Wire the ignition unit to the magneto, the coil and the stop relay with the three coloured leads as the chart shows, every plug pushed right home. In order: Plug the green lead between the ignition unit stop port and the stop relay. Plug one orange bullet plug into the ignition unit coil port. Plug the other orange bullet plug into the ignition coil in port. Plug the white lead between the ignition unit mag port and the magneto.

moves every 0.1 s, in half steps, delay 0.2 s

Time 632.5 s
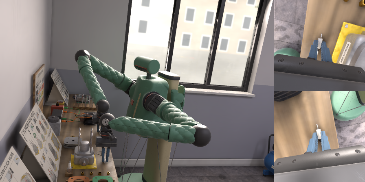C514 R456680670493594533598500520011e404563745 L479680568505597477403500477011e602626569

R493438507500484500500 L496436519500516500500
R482426512500476500500 L486426534498526499500
R467420519500470500500e497472539 L471420551498530499500
R459424523500468500500e494474547 L459422564500530500500
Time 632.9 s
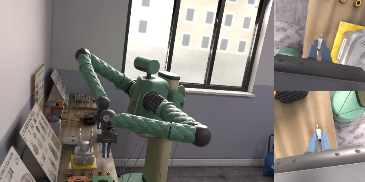C514 R455673670491594532597500526011e404560749 L479673569504597477402500483011e602625570

R456424525500468500500e491478550 L455420571500530500500
R456424525500470500500e490482552 L454422573500532500500
R454420524500470500500 L452422571500532500500
R455424525502468501500 L453424570502530501500
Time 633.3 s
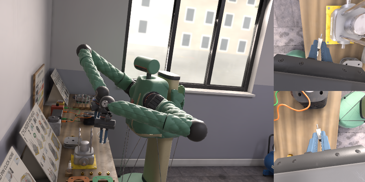C514 R447657674485594529588500547011e403553761 L471657581499597476400500505011e593617567

R455430525502468501500 L449430572502532501500
R455444525499470502500 L449444572500532500500
R454464524500468500500 L449464572501530498500
R454482524500468500500e482512539 L448480571500530500500e433456502
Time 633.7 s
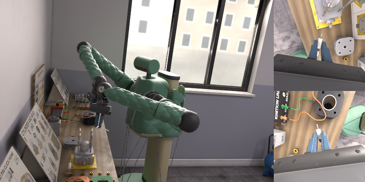C514 R437642679478594525575500566011e401549775 L460642596493597477404500528011e581605566

R455494525500470500500 L447492568500532500500e434460503
R455496525499470502500 L446494570500532500500e431460505
R455500525499468502500 L445498571502530501500
R455506525500468500500 L442504569502530501500
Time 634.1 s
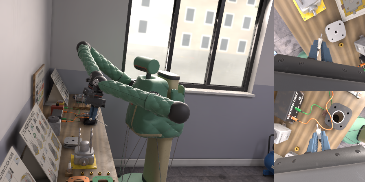C514 R428637683474594520560500580011e397550786 L450637609489597478411501546011e567595566

R451518524500468500500 L437518568500532500500
R449534523500470500500 L435534567500532500500e415484509
R448550522500470500500 L433550568502532501500e410490513
R445560522499468502500 L430558568500532503500e405498514
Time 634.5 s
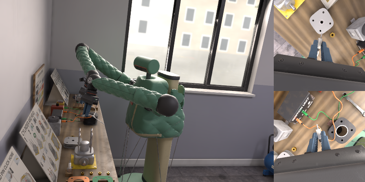C514 R417639688469594512537500593011e392555796 L436639625484597482426501568011e551589568

R445562522499468502500 L429562565499530502500e402506514
R447562524500468500500 L428564564500532500500e397512518
R453562521500468500500 L434564556502532501500e410520517
R461560514499470502500 L444562544500530503500e428526512
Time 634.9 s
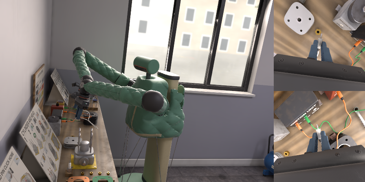C514 R405651692467594505515500599011e386565805 L421651638481597486444501583011e532587571

R473558508499468502500 L459558527500532503500e445530508
R484550506500470500500 L472548512500530500500
R492534504500474500500 L483534503500524500500
R498520503500482500500 L492520501499518502500
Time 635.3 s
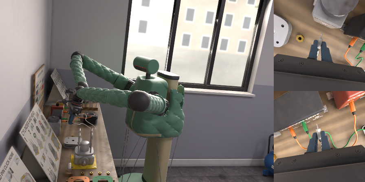C514 R396665695467594497492500600011e381575812 L408665647478597491464500593011e517590573

R500508503500490500500 L499508502
L500500503500504500500
hold
hold
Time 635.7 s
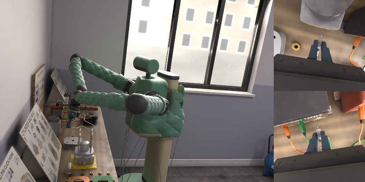C514 R395671695467594493478500598011e380579814 L406671647476597494478500597011e515594573

hold
hold
L503498502
hold
hold
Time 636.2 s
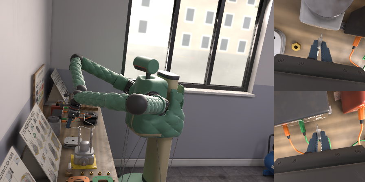C514 R395671695467594493478500598011e379579814 L405671648477597495478500598011e515594573

L502496501
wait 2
R495498507500500497500 L497496493501500498500
R488498511 L495496487501500496500
R485498511501500496500e497508510 L492496487
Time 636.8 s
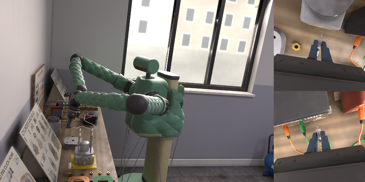C514 R395671695468594493478500598011e379579814 L406671647477597495478500598011e515594573

R487498508 L489496492
R489496502 L488496496
R488496499 L487496498
R484498498 L484496498
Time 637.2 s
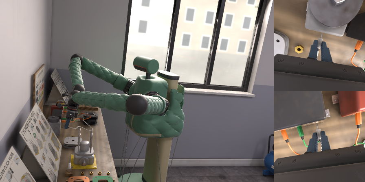C514 R392671697470595494478500598011e380580817 L404671644479598495478500598011e515595573

R481498499 L482496497
R478498497 L478496497
R478498497 L478496497
R480498498 L481496496
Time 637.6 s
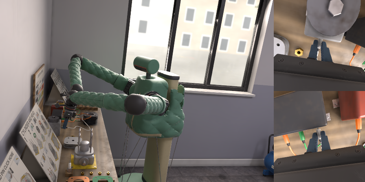C514 R389671696470595494478500597011e379580817 L401671644480598495478500598011e513595573

hold
hold
hold
R496498499 L497496500
R502498501 L503496502e499498502
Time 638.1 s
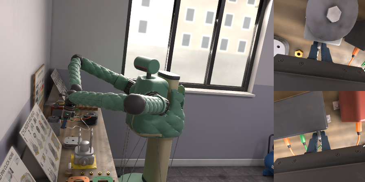C514 R388671696471596494478499598011e379581817 L399671643480598495478500598011e511595574

R503498502
hold
L502496504500500500500
hold
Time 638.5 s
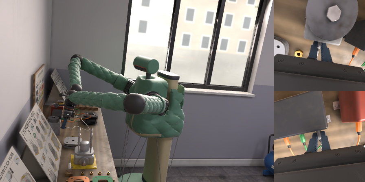C514 R388671696470595494478500598011e379581817 L399671643479598495478500598011e512594574

R502496504500500500517 L502496504500500500517
hold
hold
L502496501
R502494501 L502494501
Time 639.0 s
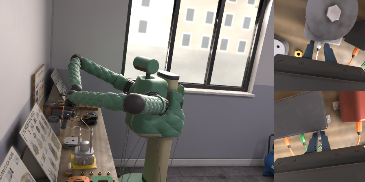C514 R388671696470595494478500598013e379581817 L399671643479598495478500598028e512594574

R504484501 L505482503
R512466504 L511466505
R532444510e509478504 L530442509
R553428515e515464506 L554428514
